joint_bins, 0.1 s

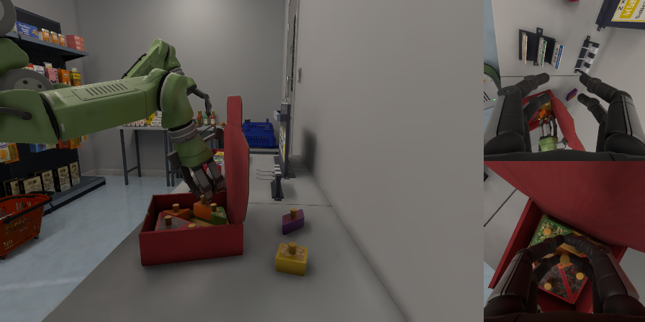R joints -39 2 71 29 25 -96 128, 537 156 866, 32 18 -93, 50 -86 0, 0, tips 18 -7 146, 18 6 146, -18 14 147, -18 -13 146. L joints 48 20 45 68 100 -156 -143, 524 504 1028, 50 -19 -85, 87 3 50, 46, tips 18 31 146, 18 -31 146, -18 -31 146, -18 31 146. Torso joints 671. Base. Camera 518 -447 1083, 16 96 -23, 99 -16 1

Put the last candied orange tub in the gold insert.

128 128 125 128 126 132 127 0 128 128 128 128 128 128 128 128 128 128 128 128 128 128 128 128 128 128 128 92 128 128 128 128 128 128 128 128 128 128 128 128 128 128 128 128
